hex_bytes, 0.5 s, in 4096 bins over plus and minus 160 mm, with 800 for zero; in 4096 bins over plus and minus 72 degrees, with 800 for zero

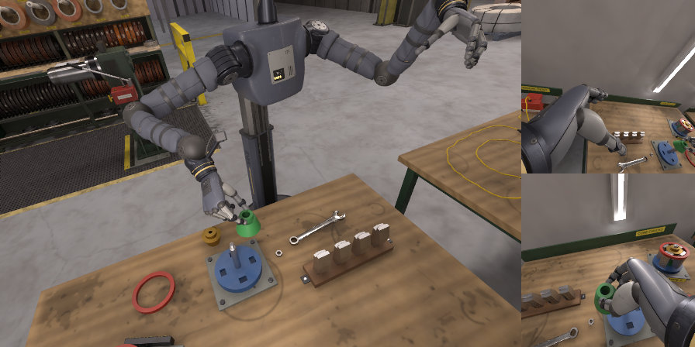R -92 487 441, 65 76 -7, -11 1 -99, 17, tips 14 25 124, 15 68 125, 7 45 63, -10 43 56, -22 42 51. L 432 207 672, -66 59 -46, -56 2 83, 96, tips 15 12 123, 21 -106 124, 4 -106 125, -13 -107 122, -28 -104 102. Camera 722, -6 63 78, 99 10 0

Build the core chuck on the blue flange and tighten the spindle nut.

57891877E7FF800801FB98138038018008008008008008008008008008008008008038008057FF800801000800800800800800800800800800800800800800800800
